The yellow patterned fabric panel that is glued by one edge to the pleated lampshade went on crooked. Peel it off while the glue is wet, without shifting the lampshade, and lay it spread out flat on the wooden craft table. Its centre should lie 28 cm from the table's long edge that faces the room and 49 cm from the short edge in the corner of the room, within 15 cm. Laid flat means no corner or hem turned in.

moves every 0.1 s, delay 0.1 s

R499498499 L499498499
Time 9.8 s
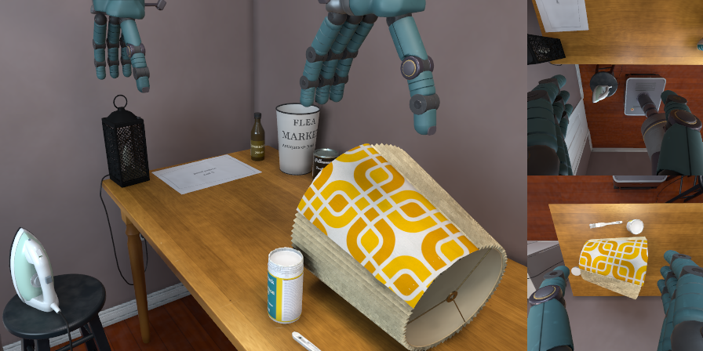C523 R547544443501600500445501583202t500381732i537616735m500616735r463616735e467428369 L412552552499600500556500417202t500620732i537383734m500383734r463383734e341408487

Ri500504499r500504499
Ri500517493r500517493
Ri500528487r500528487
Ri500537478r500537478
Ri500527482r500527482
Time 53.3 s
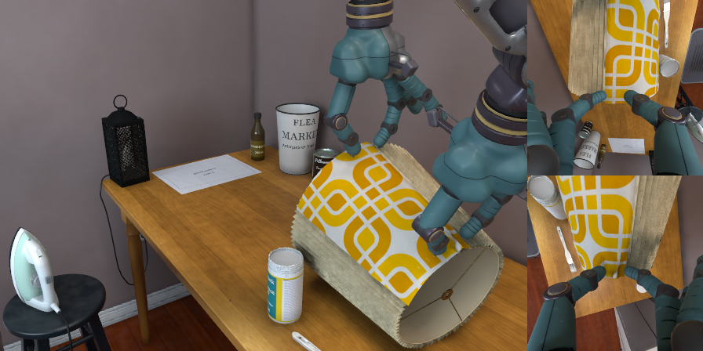C523 R585595421503593538589480541039t500465732i537664706m500532735r463663708e490457355 L557573478510599512411514457038t500535732i537336707m500468735r463336706e436469461

R498502501500500499500m500501500 L497502502
R498502501 L497502501
R498503501 L497502500
R498503500 L498502500
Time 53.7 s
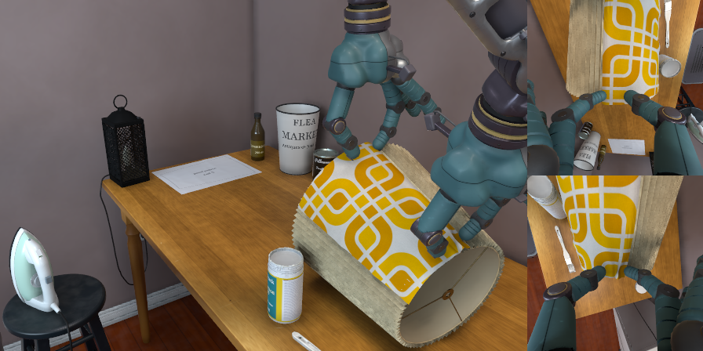C523 R585597421505592538589478541039t500465732i537664706m500533734r463663708e490457354 L556575479510599512411515457038t500535732i537336707m500468735r463336706e436469462

R498503500
hold
Lm500501500
L498499500
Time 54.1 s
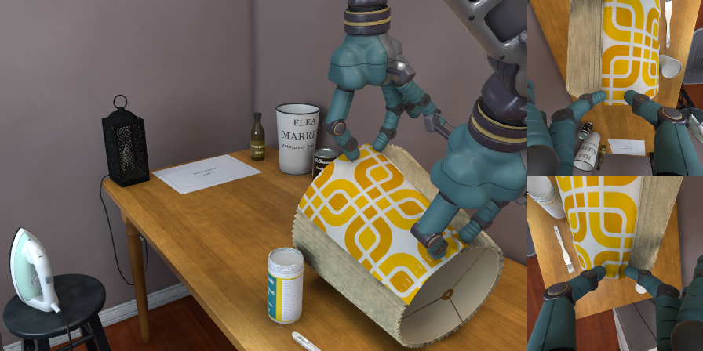C523 R585597421505592538589478541040t500465732i537664706m500533734r463663708e490458354 L556576479510599512411515457039t500535732i537336707m500468735r463336706e436469462

Rm500501501
hold
R497500500500501499500 L498500500501501499500
R497500500501501498500t500502500 L498501499501501498500t500498500m500502500
R498499500t500503499i500498501m500495498r500500499 L498500499t500497499i500501501m500505499r500501502
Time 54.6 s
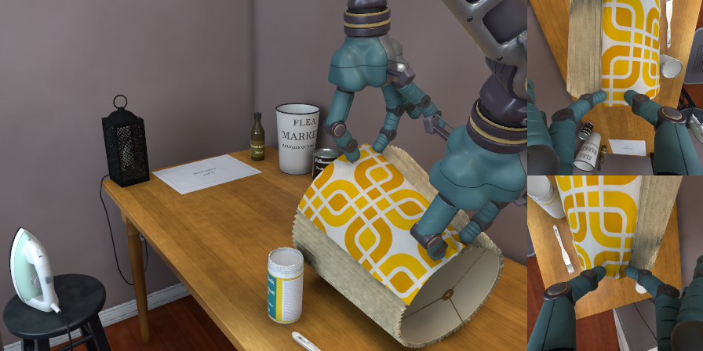C523 R585598421506592539589477540040t500465732i537664706m500533735r463663708e490457354 L556577479511599513411515458038t500535732i537336707m500469735r463336706e436469462

Rt500504499i500495504m500493498r500498502 L499498500t500492497i500507506m500512496r500506506
R501498502499500501500i500493506r500497502 L500498501t500485495i500510508m500523492r500510508
R501498502499500502500t500504499i500493506m500494499r500499500 L500499502499500501500t500479493i500510508m500530488r500510508
R500498502499500502500i500493506m500493499r500499500 Lt500484495i500510508m500523491r500510508
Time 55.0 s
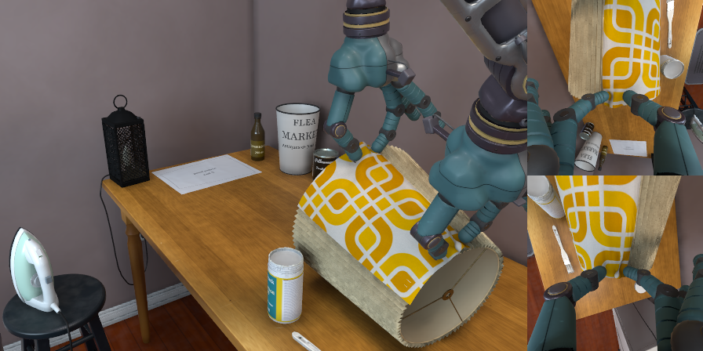C523 R585597421506592539589477540035t500466731i537659711m500530733r463657713e490457354 L557576478512598513411516458029t500531731i537344713m500474733r463344713e436468462

R500498502t500505499i500494505m500493498r500502498 L499501502500499501500t500487496i500510507m500518494r500510507
R500498501499499501500t500504499i500495504m500494498r500504497 L499501502500499501500t500496500i500511507m500501501r500510507
R499498501499499502500t500502500m500497500 L499498501t500501502i500507504m500492505r500504502
R499498501i500499500r500506495 L499497501499500501500t500500502i500501501m500495504r500501500
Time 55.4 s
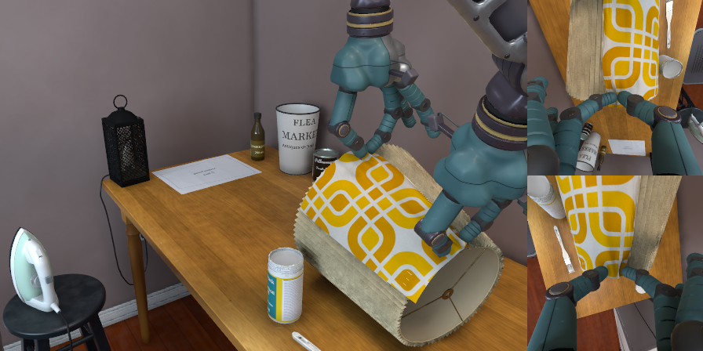C523 R586597421504593538589480541028t500470730i537652717m500527733r463652717e491459355 L557577479510599512411514457000t500520728i537356721m500491728r463355721e437472461

R500498502499500502500i500501499 L499498502t500498501i500497499m500499502r500499499
Rt500502500i500502498m500496499r500503497 L500499502499499501500t500496500m500502501
R500498501499499502500i500502498 L499499501t500495499m500504499
R500498501 L499498500500499501500t500494499i500502501m500505499r500501501
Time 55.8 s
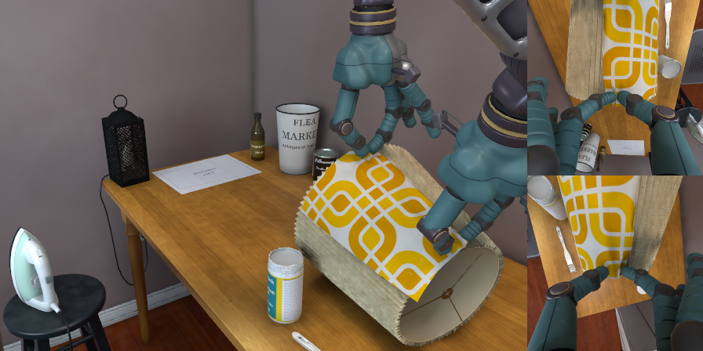C523 R586597422501593537589483542026t500471731i537652716m500525733r463653716e492462357 L558576479508599511411512456000t500518729i537354721m500491730r463355721e439476460

R500497501499499502500t500502500i500501499m500497499 L499497500500499502500m500505499r500502501
R500497501 L499498500499499502500t500498500i500502501m500500501r500503502
R501497501499500501500i500501500 L499498501t500501501i500499499m500497502r500499500
R499498501499500501500t500501500m500497500 L497498501500500501500t500500501i500496497m500498502r500495497
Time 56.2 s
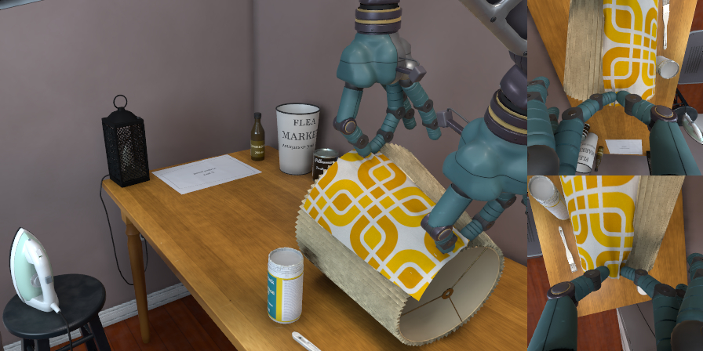C523 R587596422498593536589485542023t500473731i537653715m500524733r463652717e493464358 L559576479506599510411509455000t500517729i537356722m500492730r463357722e442482458

Lt500499500i500495496m500499501r500494496
R498497500t500501500 L496499499t500497499m500501500
Rm500497500 Lt500496499m500502500
Rt500502500 Lt500495499i500499500m500503499r500501500
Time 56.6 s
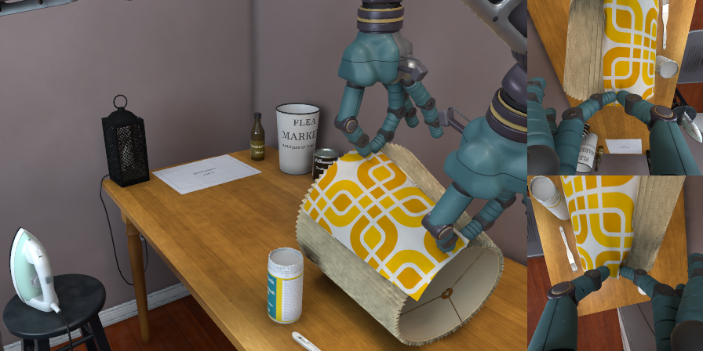C523 R587596422498594535589486543021t500473730i537654715m500523733r463652717e493465359 L559576479505599510411509455000t500517730i537351718m500491731r463351718e443486456

Rm500497499 Lt500495499i500502502m500505499r500503502
Rt500502500m500497499 Lt500494498i500508505m500506498r500508505
Li500510507r500510506
Lt500493498i500510506m500507497r500509506
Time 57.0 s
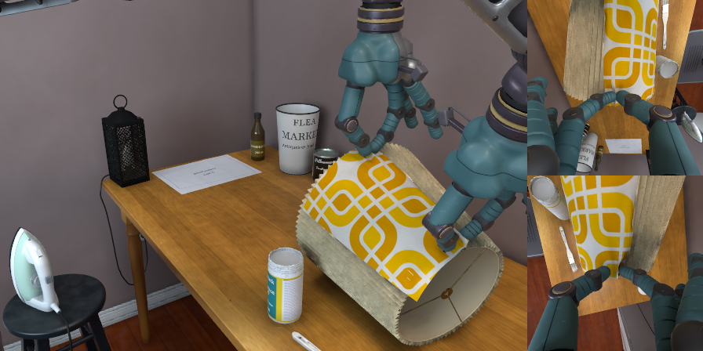C523 R587596422498594535589486543018t500475730i537654715m500522733r463652717e493465359 L559576479505599510411509455000t500516730i537355721m500492732r463355721e443487456

Rt500501500m500497499 Li500509505m500508497r500508505
Lt500492497m500510496r500506504
Lt500491497m500511496r500504502
Lt500490496m500512495r500501500
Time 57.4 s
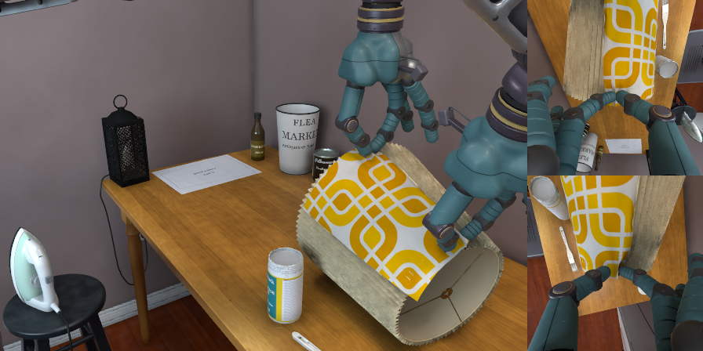C523 R587596422498594535589486543018t500475731i537654715m500522733r463652717e493465359 L559576479504599510411509455000t500515731i537365727m500492732r463365727e443487456

Li500502501m500513494r500502500
Li500505503r500504502
Rt500502500 Li500507504m500512495r500506503
Li500507503r500506503
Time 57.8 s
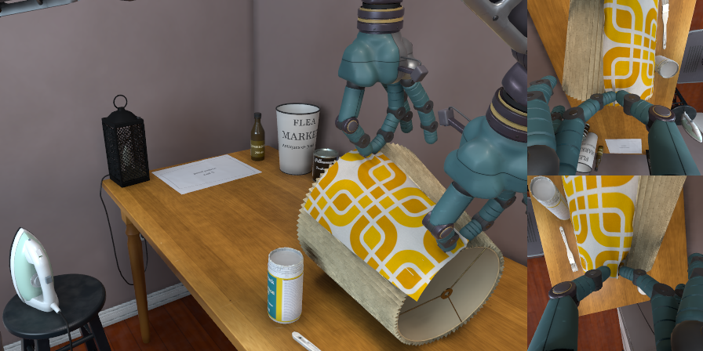C523 R587596422498594535589486543018t500475731i537654715m500521733r463652717e493465359 L559576479504599510411509455000t500515731i537368729m500492732r463368728e443487456

Li500505502r500505503
Rm500496500 Li500503501r500504502
hold
Li500501501
R498498500t500503500m500496499
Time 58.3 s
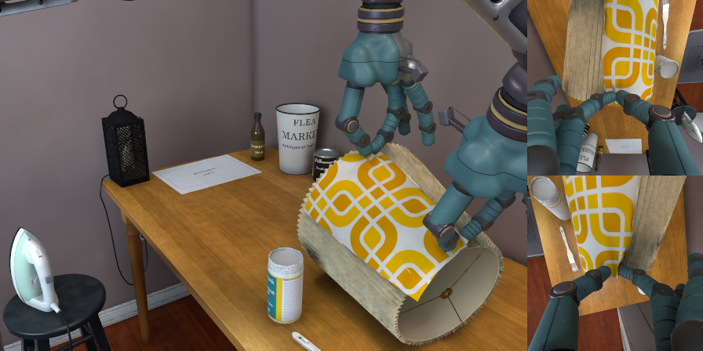C523 R587596422497594535589486543016t500476731i537654715m500520733r463652717e493465359 L559576479505599510411509455000t500515731i537374731m500492732r463375732e443487456

Li500501501
hold
Rt500503499m500496499 Lr500501500
hold
hold
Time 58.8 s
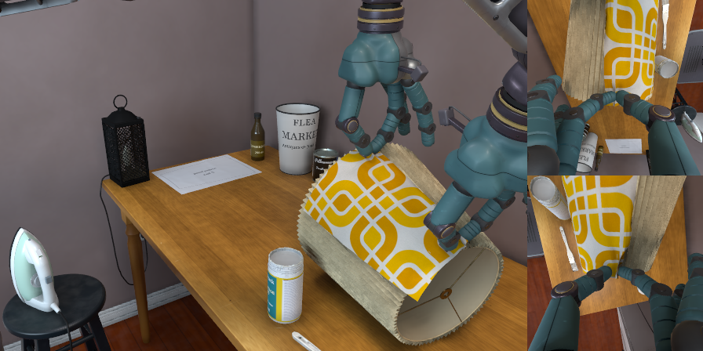C523 R587596422498594535589486543011t500479731i537654715m500518733r463652717e493464359 L559576479505599510411509455000t500515731i537375732m500492732r463376732e443487456

hold
hold
hold
hold
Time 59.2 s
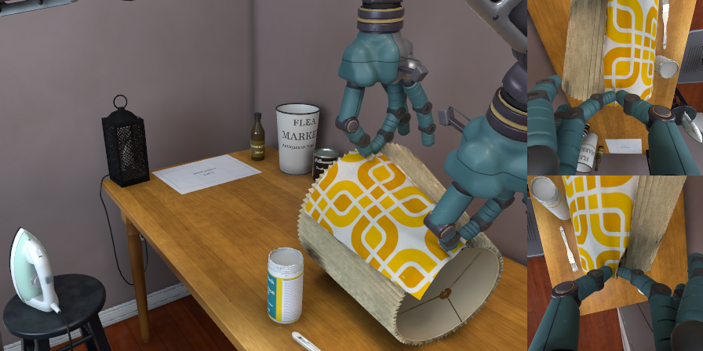C523 R587596422498594535589486543009t500479730i537654715m500516733r463652717e493464359 L559576479505599510411509455000t500515731i537375732m500492732r463376732e443487456

L495497500
hold
R499497500
L496497500
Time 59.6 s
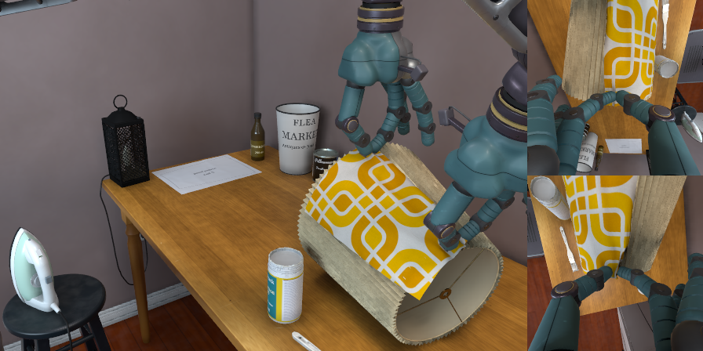C523 R587596422497594535589486543008t500479730i537654715m500516733r463652717e493464359 L559575479505599510411509455000t500515731i537375732m500492732r463376732e443486456

Rt500502500m500498500 Lt500488495m500516493r500499500
Rt500503500i500499501m500497499r500505496 L495497499t500491496i500501500m500512495r500500501
Rt500501500m500499500
Rt500502500i500499500m500498500 L495497500r500501500
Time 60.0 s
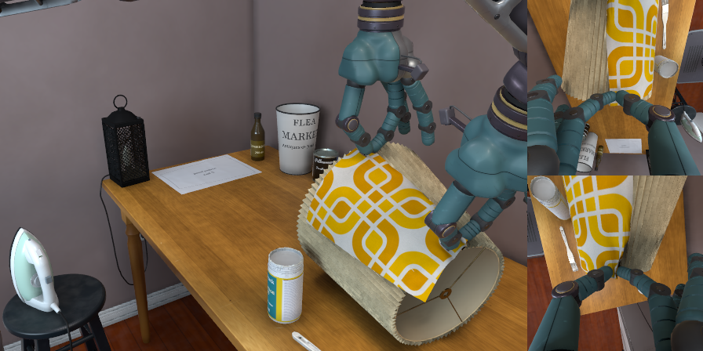C523 R587595422497594535589486543006t500480731i537654715m500515733r463653716e493464359 L559575479505599510411509455000t500514731i537376733m500492732r463375732e443487456

R498498501r500504496 Lt500490496i500499500m500514494
Ri500501499r500504497 Lt500487495m500518492r500499499
Rt500502500m500497499 Lt500498501i500460474m500500502r500459474
hold
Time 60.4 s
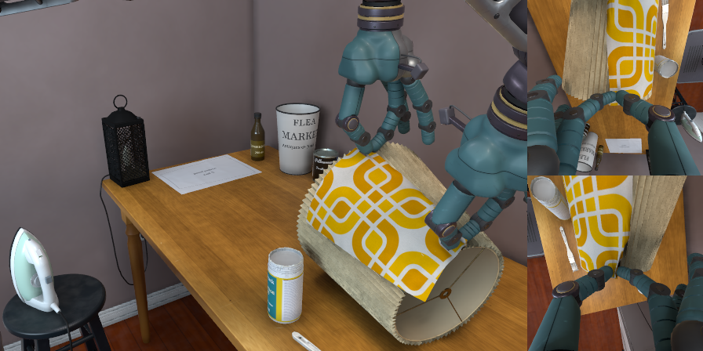C523 R587595422498594535589486543006t500481731i537653715m500515733r463654716e493464359 L559575479505599510411509455000t500514731i537374732m500492732r463375732e443487456

R498498500 Lt500497501m500501502
Rt500503499 Lt500495500i500489491m500504501
Rm500496499 Lt500494499m500505500
Lt500495498m500505498
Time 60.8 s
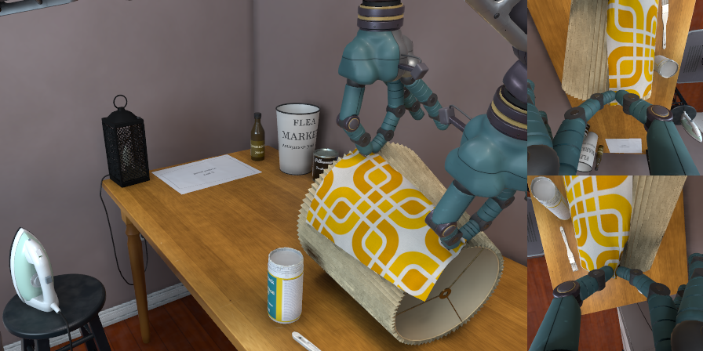C523 R587595422498594535589486543003t500482731i537654715m500514733r463656714e493464359 L559575479505599510411509455000t500515733i537337707m500490736r463336707e443486456

Lt500484493i500506505m500521490r500506505
Rt500502500m500498500 Lt500475488i500510508m500534481r500510508
Ri500499501m500497499 Lt500471485i500510508m500541476r500510508
Rt500503499i500498502m500496498r500501499 Li500510508m500540477r500510508
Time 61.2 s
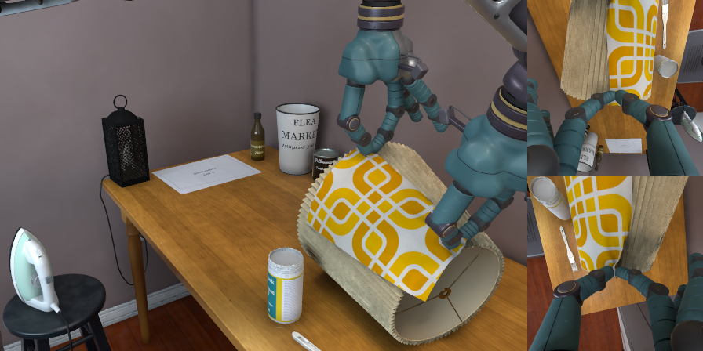C523 R587595422498594535589486543000t500483731i537654715m500512733r463656714e493464359 L559575479505599510411509455000t500512733i537344713m500491735r463345714e443487456

Rt500504499i500497502m500494498 Li500510507r500510507
Rt500505499i500497502m500493498r500500499 Li500511507r500511507
Rt500506498m500492497r500501499 Li500511507r500511507
Rt500507498i500497502m500491497r500502499 Lt500496498i500511507m500505497r500511507
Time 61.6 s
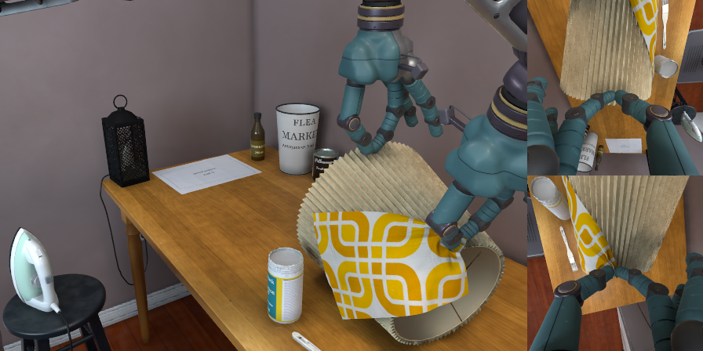C523 R587595422498594535589486543000t500484731i537651717m500512733r463652717e493464359 L559575479505599510411509455000t500512732i537355721m500491735r463355721e443487456

Rt500508497i500497502m500489496 Li500503502r500503502
Ri500496503m500488495r500502498 Lt500494497i500494496m500508496r500493496
Rt500509496i500497502m500487494r500498501 Lt500482492i500500501m500526487r500501500
Rt500510496i500497502m500486494r500495503 Lt500484492i500511506m500525488r500511506
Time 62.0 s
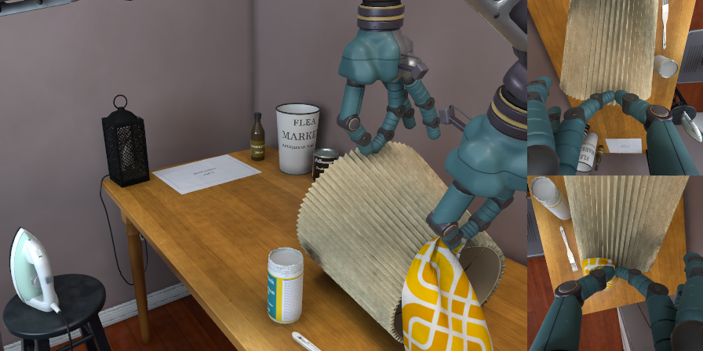C523 R587595422498594535589486543000t500484731i537647720m500512733r463654715e493464359 L559575479505599510411509455000t500513732i537358723m500489735r463357723e443487456

Ri500497502m500485494r500494504 Lt500489495i500511506m500518492r500511506
Rt500511496i500497502m500484493r500493505 Lt500495497i500511506m500510496r500511506
Rt500512495i500497502m500483492r500493505 Lt500499499i500511505m500503499r500511505
Ri500497502m500482492r500494504 Lt500500499i500505502m500502499r500505502
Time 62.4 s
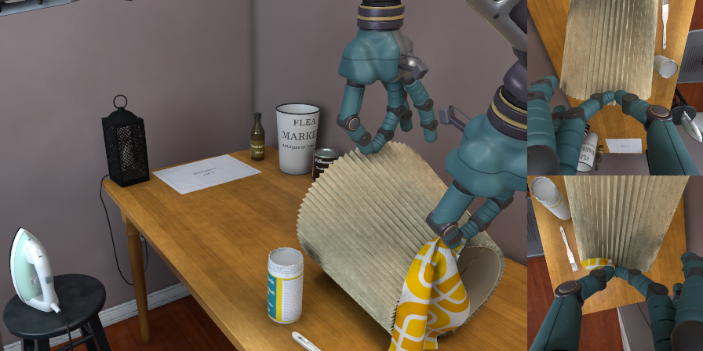C523 R587595422498594535589486543000t500484731i537644722m500512733r463646720e493464359 L559575479505599510411509455000t500513732i537370730m500490735r463370730e443487456

Rt500513494i500497502m500480491r500495503 Lt500499498i500494497r500493496
Rt500514494i500496502 Li500486493r500486493
Rm500479490r500496502 Li500485493r500485492
Rt500515493i500497502m500478489 Lt500498499i500490494r500490494
